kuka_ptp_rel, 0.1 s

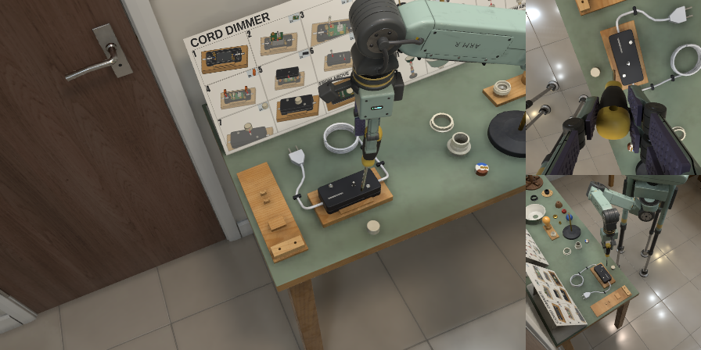R joints 87 110 -63 107 -63 107 2, 589 -197 263, 2 0 -100, 44 -90 1, 31. Torso joints 583. Base. Camera 437 365 966, 35 -48 -80, -91 -40 -15

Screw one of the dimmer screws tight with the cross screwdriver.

PTP_REL {A1 0.10, A2 -0.11, A3 0.11, A4 -0.36, A5 -0.18, A6 0.09, A7 -11.30}
GRIP(0.0)
